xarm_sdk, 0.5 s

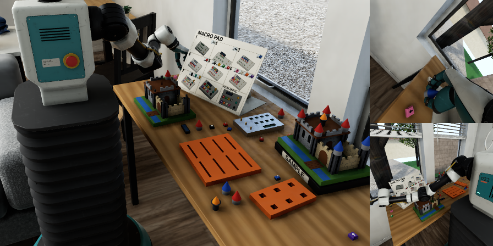R 482 -631 49, -17 -5 -98, 22 -97 1, 16, tips 15 30 124, 24 60 125, 6 62 125, -10 41 58, -22 41 53. Base. Camera -1172 -34 728, 81 -30 -50, -34 -94 0
arm.set_servo_cartesian([482.3, -631.0, 48.9, 179.6, 10.0, 12.9])
arm.set_gripper_position(141)
arm.move_thumb(15.5, 30.2, 124.1)
arm.move_index(23.9, 60.1, 125.1)
arm.move_middle(6.2, 62.2, 125.3)
arm.move_ring(-9.8, 40.6, 57.8)
arm.move_little(-21.6, 40.8, 52.6)
base.move(0.0, 0.0, 0.0)

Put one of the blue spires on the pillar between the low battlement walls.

arm.set_servo_cartesian([481.1, -587.4, 123.2, 179.8, 9.8, 27.4])
arm.set_gripper_position(12)
arm.move_thumb(16.4, 40.1, 121.2)
arm.move_index(23.2, 55.4, 124.1)
arm.move_middle(6.0, 56.9, 123.3)
arm.move_ring(-9.8, 42.4, 55.9)
arm.move_little(-21.6, 41.8, 50.6)
base.move(0.1, -0.1, 0.0)
